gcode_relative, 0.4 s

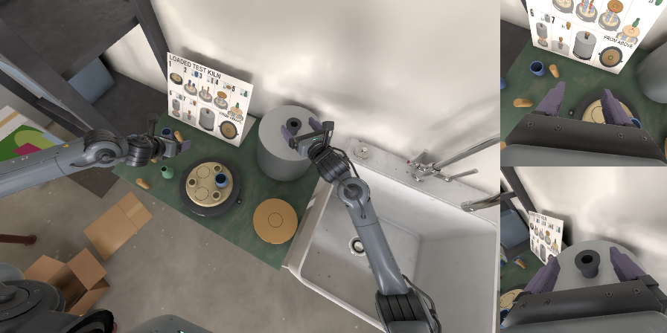R 656 5 285, 74 60 -32, 63 -78 0, 94. L 492 404 216, 65 2 -76, 3 -100 0, 68. Base. Head 20 66. Camera 216 20 860, 38 14 -91, 34 -94 0

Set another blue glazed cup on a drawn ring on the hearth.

T2 G91 G1 X40.2 Y84.6 Z2.5 A-0.2 B0.0 C2.1 S68.1
